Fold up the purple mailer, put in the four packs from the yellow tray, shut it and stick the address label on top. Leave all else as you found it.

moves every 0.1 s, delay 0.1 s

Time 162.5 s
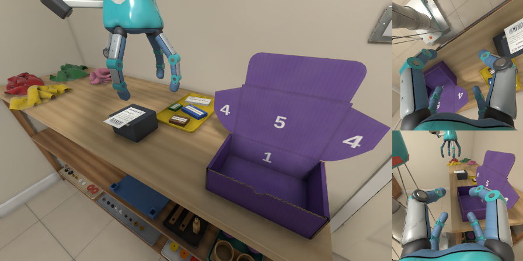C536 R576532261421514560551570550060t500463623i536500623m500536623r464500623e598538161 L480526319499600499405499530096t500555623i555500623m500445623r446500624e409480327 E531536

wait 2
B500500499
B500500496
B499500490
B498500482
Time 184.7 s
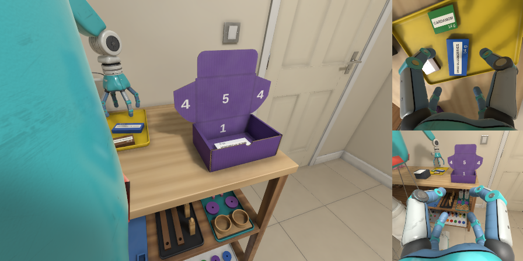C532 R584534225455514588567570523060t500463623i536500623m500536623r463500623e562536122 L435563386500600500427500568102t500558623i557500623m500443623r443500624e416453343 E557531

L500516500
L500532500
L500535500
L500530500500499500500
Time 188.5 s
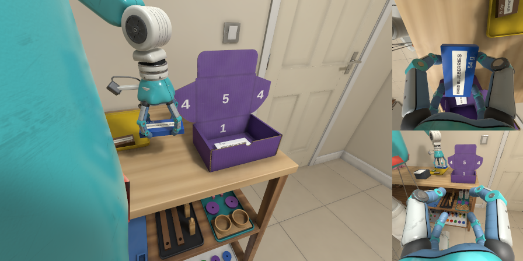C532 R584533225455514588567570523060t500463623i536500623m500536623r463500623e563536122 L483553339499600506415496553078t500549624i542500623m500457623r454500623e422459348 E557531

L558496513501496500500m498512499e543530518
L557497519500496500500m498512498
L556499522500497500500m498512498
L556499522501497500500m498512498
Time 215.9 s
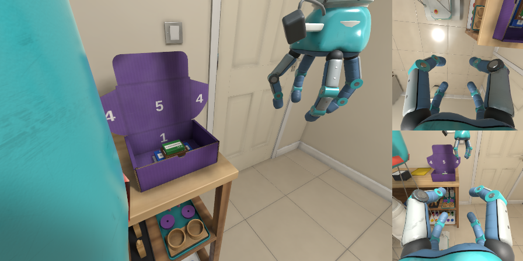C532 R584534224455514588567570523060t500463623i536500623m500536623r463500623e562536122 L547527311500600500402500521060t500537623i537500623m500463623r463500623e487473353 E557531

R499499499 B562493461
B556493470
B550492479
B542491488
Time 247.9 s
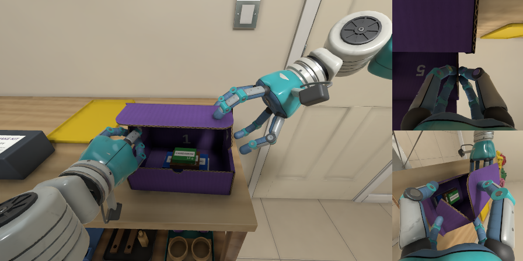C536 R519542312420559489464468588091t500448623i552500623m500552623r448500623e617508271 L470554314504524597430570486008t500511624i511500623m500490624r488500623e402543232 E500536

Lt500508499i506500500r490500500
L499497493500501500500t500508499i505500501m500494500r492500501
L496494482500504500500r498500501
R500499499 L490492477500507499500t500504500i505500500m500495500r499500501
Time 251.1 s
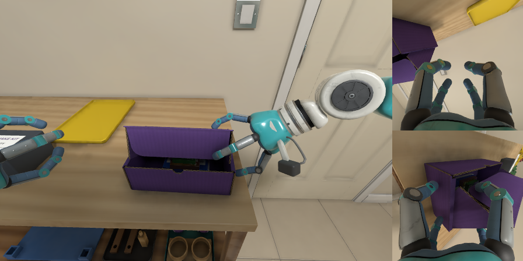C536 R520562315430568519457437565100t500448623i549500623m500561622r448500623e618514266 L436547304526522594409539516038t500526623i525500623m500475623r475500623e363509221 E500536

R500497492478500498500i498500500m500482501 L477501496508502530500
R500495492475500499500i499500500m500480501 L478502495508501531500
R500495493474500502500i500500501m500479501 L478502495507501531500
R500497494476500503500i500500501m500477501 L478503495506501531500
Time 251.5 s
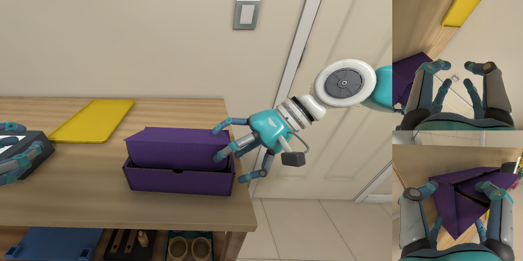C536 R520561312431572501456457579101t500448623i549500623m500561622r448500623e616512269 L426548302519520596403491521038t500526623i525500623m500475623r475500623e360502220 E500536

R500503495485500502500i499500500m500474501 L478504495506501531500
R500509495495500499500i498500499m500472501 L478504495506501531500
R500515495503500497500i497500499m500470501 L478504496505501531500e497491501
R500517496506500496500m500468501 L478504496504500531500
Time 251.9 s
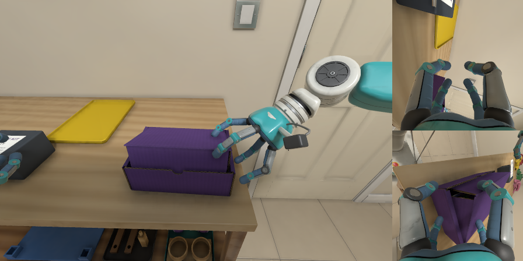C536 R520561311428568488458470586102t500448623i553500624m500563621r448500623e613514270 L416550300512519598419445520038t500526623i525500623m500475623r475500623e358497219 E500536

R500513497503499496500m500466500 L478504496503500531500
Ri498500500m500471499 L478505496503500531500t500499500
R500501498498500499500i501500500m500483498 L479506495503500531500
Rm500487499 L479507495502500532500
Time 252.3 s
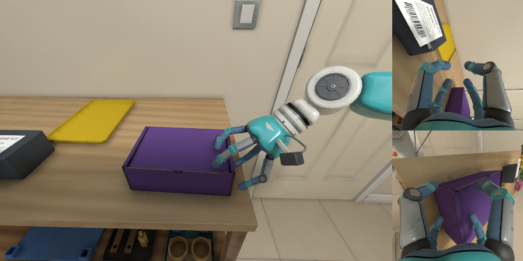C536 R520565310430571494457464582082t500448623i551500623m500543623r448500623e614514269 L405552298504517598454413517038t500526623i525500623m500475623r475500623e357494218 E500536

R501502497m500490499 L479507495501500532500
Ri501500500m500492499 L479507496500500531500
Rm500494500 L480508496500500531500
Rm500496500 L480509496500499532500e501502503
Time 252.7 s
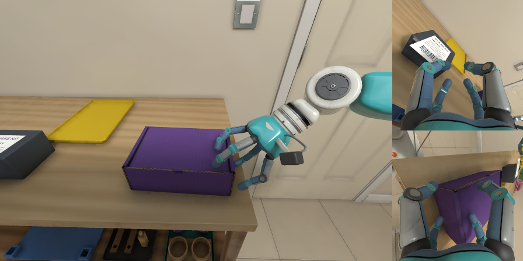C536 R520565310430571494457464583081t500447623i552500623m500542623r448500623e614514269 L396556296497515599500401516037t500525623i525500623m500475623r475500623e357493218 E500536

Rm500498500 L480510496499499532500
Rm500499500 L480511496498499531500
Rm500501500 L481512496497499531500
Rm500503500 L483511497497499529500
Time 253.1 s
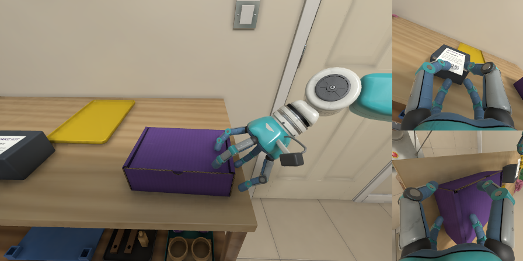C536 R520565310430571494457464583083t500447623i552500623m500543623r448500623e614515269 L387561294489513598546413517037t500525623i525500623m500475623r475500623e357495218 E500536

Rm500504500 L490507498498499518500
Rm500505501
Rm500506501 L500499500500500501500
Rm500507501
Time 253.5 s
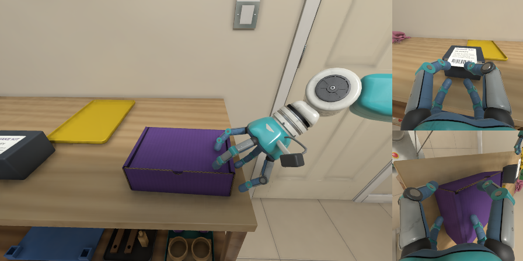C536 R520565310430571494457465583085t500448623i552500623m500546623r448500623e614515269 L382564293484512598568430520037t500525623i525500623m500475623r475500623e358497218 E500536

Rm500506500 L500500502m500501500r501500500
Rm500505500 L500503511t500496499i494500498m500506498r506500498
Rm500504500 L500505520t500497500i497500500m500503500r504500500
L500503521t500498499i497500499m500503499r503500499
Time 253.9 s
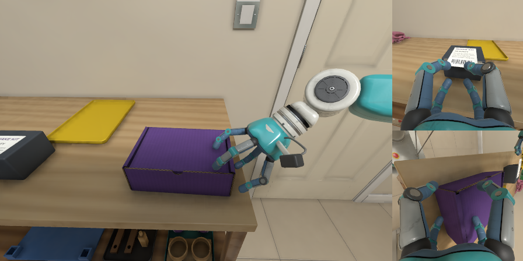C536 R520566310430571493456465583091t500448623i552500623m500552623r448500623e614515269 L382565295484512598569430520035t500524623i525500623m500476623r476500623e358498219 E500536

L500501517t500495498i493500498m500507498r507500498
L500499514t500497501i497500501m500503501r503500501
Rm500499499 L500498511m500502501r502500501
Rm500498499 L500498506t500500501i499500500m500501500r501500500
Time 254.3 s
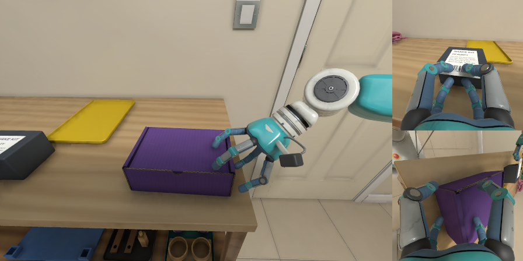C536 R520566310430571493456466583094t500448623i552500623m500555624r448500623e614515269 L382566304484512598569430520024t500519622i519500622m500481622r482500622e359501222 E500536

Rm500498500 Lt500493497i490500496m500510496r510500496
Rm500499500 Lt500499500i499500500m500500501r500500501
Lt500497500i499500501m500501501r502500501
Lt500498501i500500502m500500502r501500502
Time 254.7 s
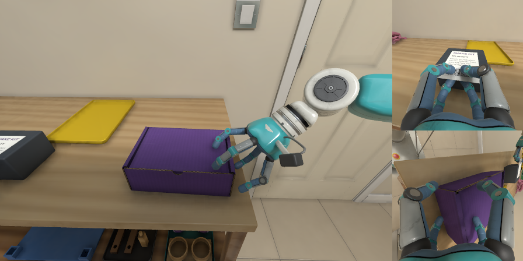C536 R520566310430571493456466583092t500448623i552500623m500553623r448500623e613515269 L382566305484512598569430520016t500515622i514500621m500486621r486500621e360501223 E500536

Li498500501m500504500r504500500
Lt500496500i496500500m500504500r505500500
Lt500496500i496500500m500505500r505500500
Lt500496500i495500500m500504500r505500500
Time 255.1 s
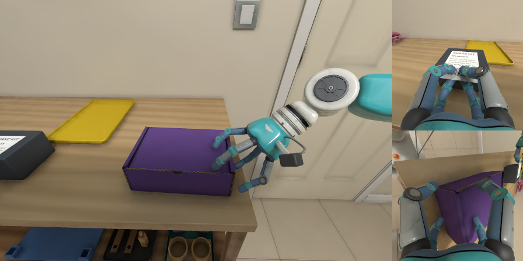C536 R520566310430571493456466583092t500448623i552500623m500553623r448500623e613515269 L382566305484512598569430520012t500513623i514500623m500487623r488500623e360501223 E500536

L500499500t500496500i496500500m500505500r505500500
Lt500496500i495500500m500505500r505500500
Lt500496500i495500500m500505500r505500500
Lt500501500i495500500m500505500r501500500
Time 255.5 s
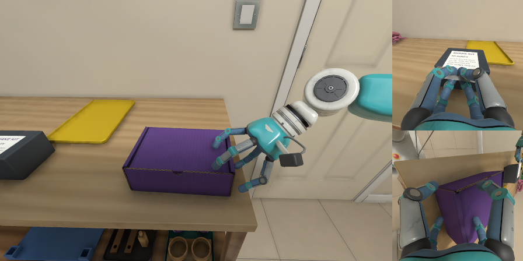C536 R520566310430571493456466583092t500448623i552500623m500553623r448500623e613515269 L382566305484512598569430520004t500509623i509500623m500491624r492500624e360501223 E500536

Lt500499499i498500499m500503499r504500498
Lt500494497i492500495m500509495r510500494
Lt500489494i487500491m500514490r516500490
Lt500488493i484500489m500517488r519500488
hold
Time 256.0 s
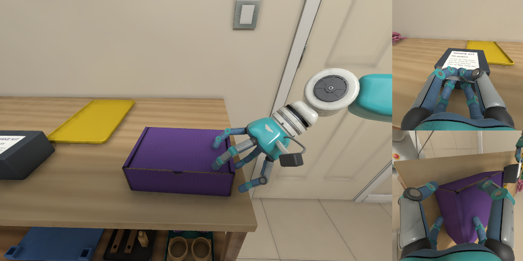C536 R520566310430571493456466583092t500448623i552500623m500553623r448500623e613515269 L382566305484512598569430520001t500507623i507500623m500493623r493500623e360501223 E500536

Lt500490494i485500491m500516490
Lr517500489
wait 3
R503482499 L500487495
R506466500500500498500t500503500i498500500m500497500r503500500 L502474492500501500500
R506467502501499494500t500504500i494500500m500494500r506500500e507475513 L511470491500505500500
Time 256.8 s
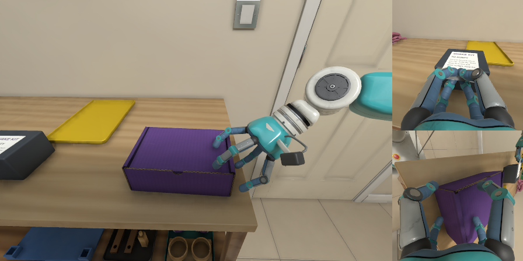C536 R521563309430571493456466583092t500448623i552500623m500553623r448500623e615513269 L382564305484512598568430520000t500507622i507500622m500493623r494500623e359499223 E500536

R503477503502499491500t500503500i497500500m500497500r504500500 L522472497500511500500t500494497i491500495m500511493r513500493
R501484505502499490500t500503500i496500500m500496500r504500500 L536476505499518500500
R501489506501498489500i495500500m500495500r505500500 L548478510499523501500e498484510
R500491505501498489500t500502500r504500500 L555480511499526501500r513500492
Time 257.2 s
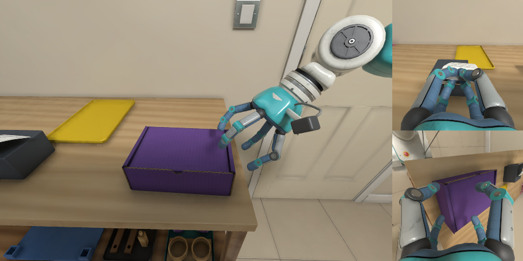C536 R522552311439579494452469582085t500451623i548500623m500549623r452500623e616503275 L392553304500513599571430509000t500507622i507500622m500493623r494500623e356489222 E500536

R500492505502498489500t500503500i495500500m500495500r505500500 L556482511499527501500
R500492504502498489500t500503500i496500500m500495500r504500500 L557484511499527501500t500492495i488500493m500514492r516500490
R500492505502499489500t500505500i495500500m500495500r505500500 L558486511499528501500t500491495i487500492m500515491r517500489
R500492505501499489500t500505500i495500500m500495500r505500500 L558489511499528501500t500490494i486500491m500516490r518500488
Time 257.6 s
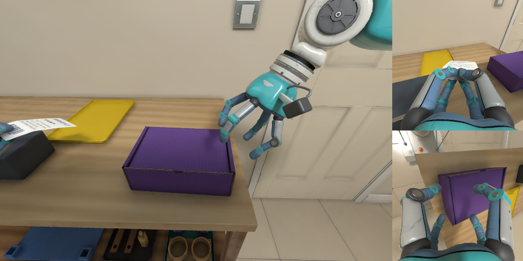C536 R523549313454588494445476580076t500454623i543500623m500544623r457500623e611497281 L417545309539515591570431482000t500507622i507500622m500493623r494500623e357486228 E500536

R500492505501498489500t500505500i495500500m500495500r505500500 L558491512498528501500e509507530
R500492504502498489500t500505500i495500500m500495500r505500500 L559493512498528501500t500492496i489500493m500514492r516500490e514505541
R500492504502499489500t500505500i495500500m500495500r505500500 L559495513499528501500t500491495i487500492m500515490r517500489e520501551
R501492505502499489500t500505500i495500500m500495500r505500500 L559498512499527501500t500493496i489500494m500514492r516500490e527495559
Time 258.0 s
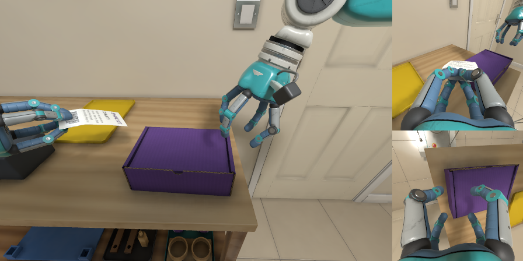C536 R523546316469595496439484578065t500460623i538500623m500538623r462500623e605491286 L444542314573517566557431455000t500507622i507500622m500493623r494500623e361489241 E500536

R500492505502498489500t500505500i495500500m500495500r505500500 L558501511499527502500t500491495i487500493m500515491r517500489
R500491505502498489500t500505500i495500500m500495500r505500500 L553502511500525502500t500492496i489500494m500514492r516500490
R500491504502499489500t500505500i495500500m500495500r505500500 L548503510500522501500t500491495i487500492m500515491r517500489
R500492504502499489500t500505500i495500500m500495500r505500500 L540506507499518501500t500494497i491500495m500511494r514500492
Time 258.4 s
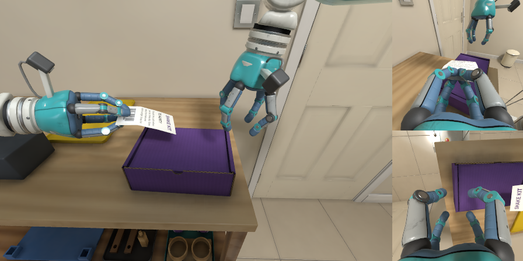C536 R524543318486599498436492576054t500466623i533500623m500533623r467500623e598486290 L469543319593519533537432437000t500507622i507500623m500493623r494500623e375486268 E500536

R500493503501498490500t500505500i496500500m500495500r504500500 L530511505499514501500
R500495502501499494500t500502499i497500499m500497499 L519516502500508501500m500511493
Rt500506498i491500497m500492497r508500497 L511520500500503500500
Rt500502499i497500499m500497499r503500499 L506520499
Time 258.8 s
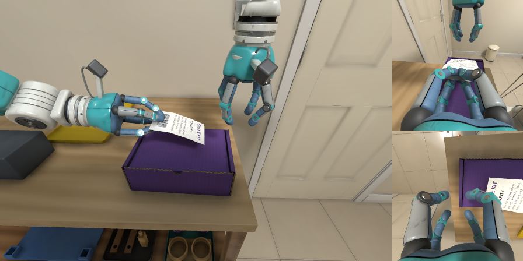C536 R524541320499600500434500575043t500471623i528500623m500528623r472500623e591482293 L483548321597521512523432431000t500507623i507500623m500493623r494500623e391486281 E500536

Rt500506499i492500498m500492498r508500498 L504516499
R500498499t500499502i503500502m500503502r497500502 L502508499
Rt500501500i497500500m500498500r503500500
Rt500497501i505500502m500505502r495500502
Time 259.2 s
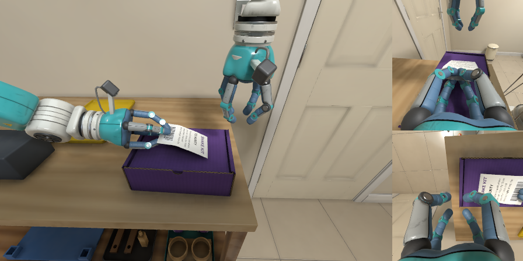C536 R524541320500600500434500575033t500476622i522500621m500522621r478500622e591482293 L485555321597520511522431431000t500507623i507500623m500493623r494500623e395492282 E500536

Rr497500501
Ri504500501
hold
hold
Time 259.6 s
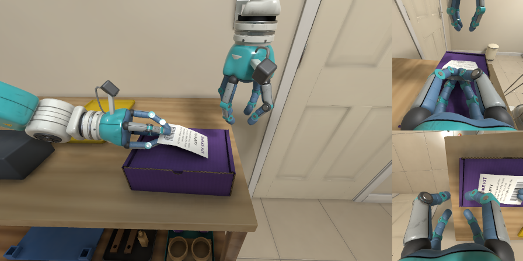C536 R524541320500600500434500575040t500473623i526500623m500526623r474500623e591482293 L485555321597521511523432431000t500507623i507500623m500493623r494500623e395492282 E500536

L500498498
hold
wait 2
R487509499
R474519500 L501499499i492501496r515501491
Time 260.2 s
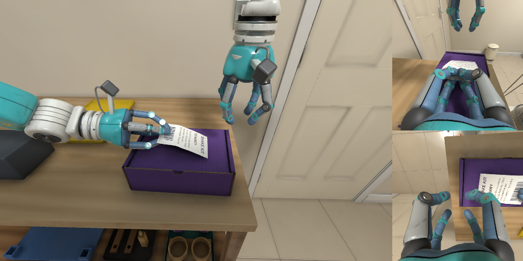C536 R524541320500600500434500575040t500473623i526500623m500527623r474500623e591482293 L485555321597521511523432431000t500507623i507500623m500493623r494500623e395492282 E500536

R468524500
R470525501
R481525500 L501499499
R491523499 L502499499
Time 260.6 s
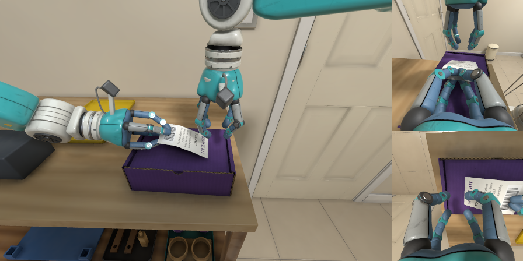C536 R512551321500600500434500575040t500473623i526500623m500527623r474500623e579488294 L486555321597521511523432431000t500507623i507500623m500493623r494500623e395492282 E500536

R497517499500500500500 L502499499500501500500
R500512499
R500509499e498502499 L501499499
R500506499 Lt500495497i494501496m500509495r511501493
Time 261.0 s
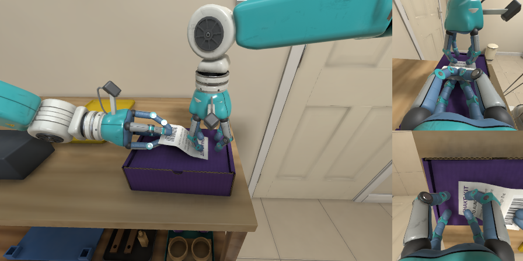C536 R509560321500600500434500575040t500473623i526500623m500527623r474500623e575493293 L486556321597520510522431431000t500507623i507500623m500493623r494500623e396492282 E500536

R500504499 Lt500498499i498500499m500503499r504500498
L500499500t500501500i501500500m500499500r499500500
R501504499 Lt500502500i502500500m500498500r498500500
Ri501500500m500502501r499500500 Lt500503500i503500500m500497500r497500500
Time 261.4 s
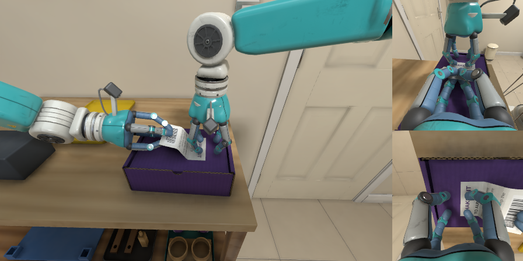C536 R509561321500600500434499575039t500473623i526500623m500525622r474500623e574493293 L486556321597521511522432430002t500508623i508500623m500492623r493500624e396493283 E500536

Lt500504500i504500500m500496500r496500500
Lt500505500i506500500m500495500r492500500
Rm500503502 Li504500500r491500500
Lm500497500r491500500
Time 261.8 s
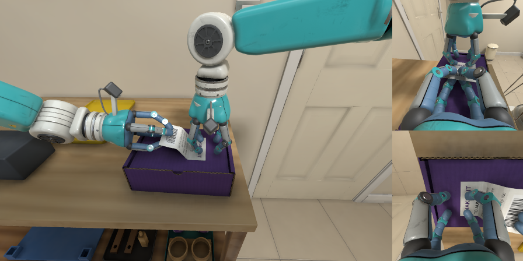C536 R509561321499600501434499575039t500473623i526500623m500525622r474500622e575493293 L486556321597521511522432431010t500512623i512500623m500489623r491500623e396493283 E500536

Rr498500501 Lr491500501
Rm500504502 L498499498t500501500r491500502
Rm500505503 L489498496
Ri501500501 L479496496t500502500i501500500m500499500r494500501
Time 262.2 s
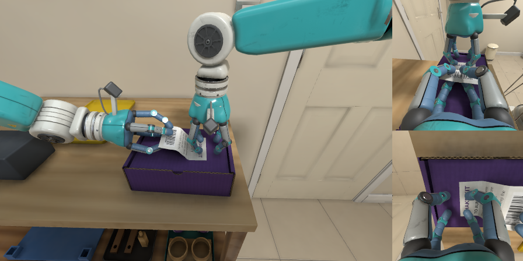C536 R509561321499600501434499575038t500473623i526500623m500525622r474500622e575493293 L486556321597520511522432430015t500514623i514500623m500486623r484500622e396493283 E500536

Rm500506503r498500502 L474494495t500501500r499500501
Ri501500501 L473492494t500503500i504500500m500496500
Rm500507503 L471489493t500503500r502500500
R501504498 L468487493t500505500i505500500m500495500r500500499
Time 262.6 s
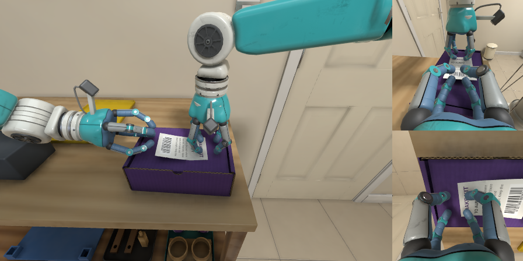C536 R509561321499600501434499575038t500473623i527500623m500525623r474500623e575493293 L476554319597521511522432431018t500516623i515500623m500485623r479500624e389489279 E500536

Rm500508503 L467486493i504500500m500496500
R500502498r497500501 L467486492t500504500i504500500m500496500r497500500
R492494499m500509503 L467485492t500504500i504500500m500496500r496500500
R480484500i501500500 L467486492t500504500i505500500m500495500r496500500
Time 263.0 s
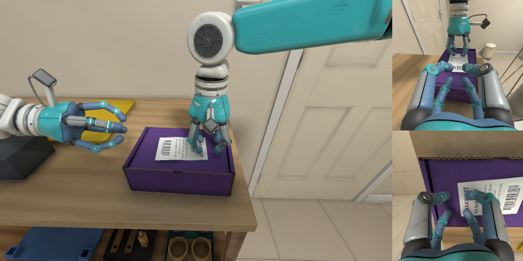C536 R509561321500600501434499575039t500473623i527500624m500525623r474500623e574493293 L461548316597521511522431431027t500521623i520500623m500480623r480500623e380481274 E500536

R468482502i500500499m500503500r500500499 L469486492t500504500r496500500
R462488502m500497498r501500499 L472488492t500503500i504500500m500496500r496500500
R469499501m500495498r502500499 L478490494m500497500
R479507500 L484492496
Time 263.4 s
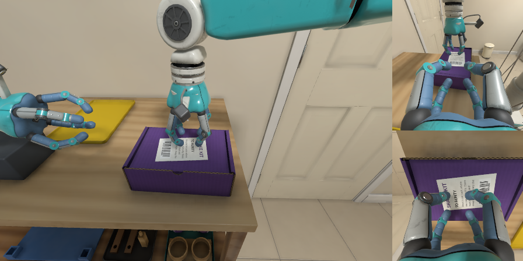C536 R496556322500600500434500575045t500473623i527500623m500531625r472500623e562490293 L448543313597521511522431431037t500525623i525500623m500475623r475500623e373475267 E500536

R490510500m500497499 L492495498t500501500
R497510500
R500509500
R500507499
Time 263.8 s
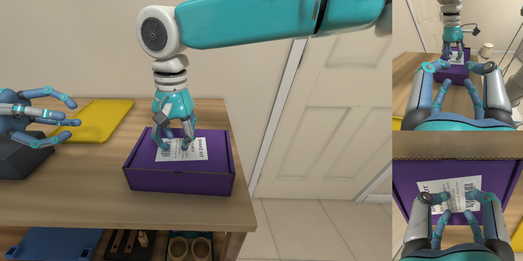C536 R491560322500600499434500575041t500473623i527500623m500527623r473500623e555493291 L443541312597520511522431431040t500527623i526500623m500473623r473500623e371473265 E500536

R501504498
R501504498 L500499499
hold
Rm500501501
R502501498
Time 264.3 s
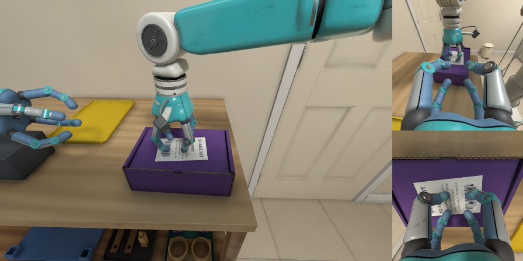C536 R490561322500600501434499575040t500473623i527500623m500526622r474500623e554493291 L443541312597520511522431431040t500527623i526500623m500473623r473500623e371473265 E500536

R504487497
R510471496t500498500i503500500m500504501r496500501
R527468489m500503500r497500500e538482511
R546475481t500496500i504500500m500504500r495500500
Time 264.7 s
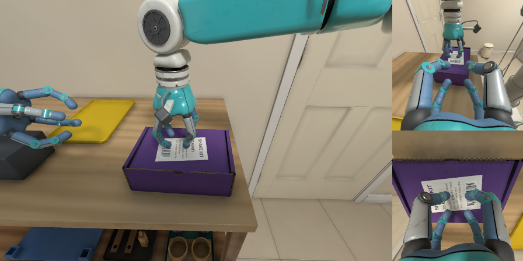C536 R493555321500600500434500575042t500473623i527500623m500528623r473500623e558491292 L443541312597520511522431431040t500527623i526500623m500473623r473500623e372473265 E500536

R557480478t500496500i504500500m500503500
R559483478t500496500i504500500m500504500r496500500
R555485478t500496500i504500500r496500500
R551486479t500496500i504500500m500504500r496500500
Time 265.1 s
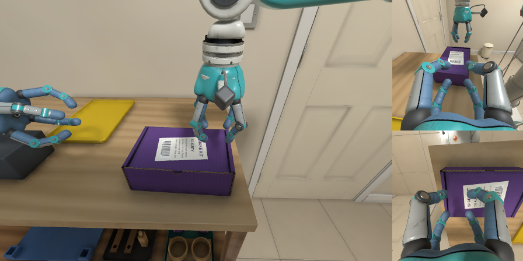C536 R515546313500600500434499575050t500468623i532500623m500532623r468500623e585485294 L443541312597520511522431431040t500527623i526500623m500473623r473500623e371473265 E500536

R543488482
R536490485t500497500i503500500m500503500r497500500
R527492489
R519494492t500499500e518492492
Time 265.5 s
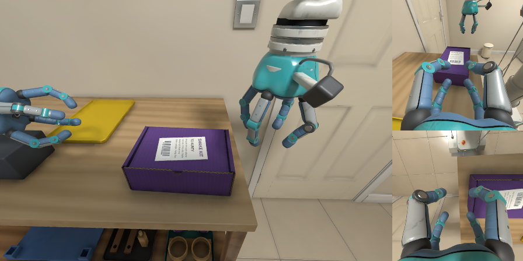C536 R535541306500600500434500575058t500464623i535500623m500535623r465500623e605482288 L443541312597520511522431431040t500527623i526500623m500473623r473500623e371473265 E500536

R510496496
hold
R500499499
hold
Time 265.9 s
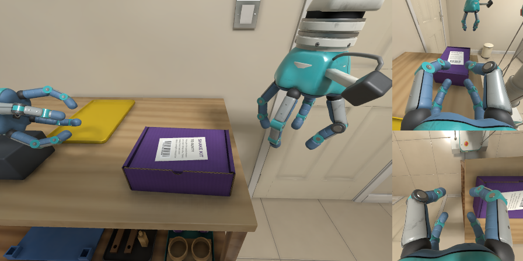C536 R540540304500600500434500575060t500463623i537500623m500536623r463500623e610480286 L443541312597520511522431431040t500527623i526500623m500473623r473500623e371473265 E500536

hold
hold
hold
hold
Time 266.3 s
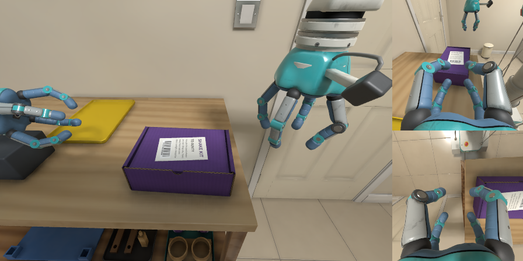C536 R540540304500600500434500575060t500463623i537500623m500536623r463500623e610480286 L443541312597520511522431431040t500527623i526500623m500473623r473500623e371473265 E500536

hold
hold
hold
hold
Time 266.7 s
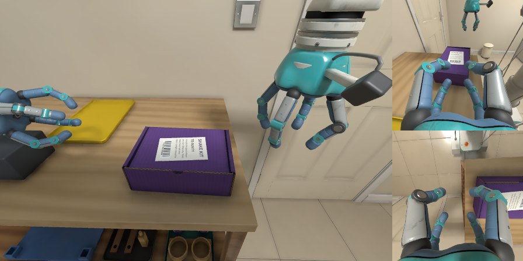C536 R540540304500600500434500575060t500463623i537500623m500536623r463500623e610480286 L443541312597520511522431431040t500527623i526500623m500473623r473500623e371473265 E500536

done
